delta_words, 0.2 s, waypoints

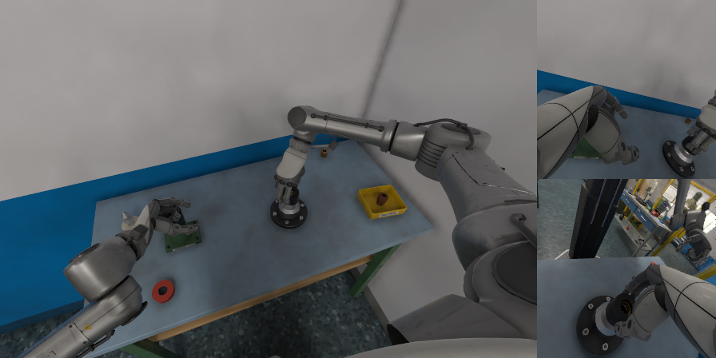R 70 628 499, 1 100 0, -57 1 -82, 46, tips 13 19 134, 26 82 135, 7 81 135, -11 44 66. L -198 536 355, 70 59 41, 50 0 -86, 37, tips 13 -14 134, 17 -87 135, 7 -47 80, -11 -43 71. Base. Head -20 48. Camera 738, 0 75 67, 100 0 0

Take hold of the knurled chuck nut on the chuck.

R right 1 cw 29 close 15t501520497i499491499m500490498r500501497 L right 0 tipaway 0 open 1t500500500i500500500m500500500r500500500 B500500500
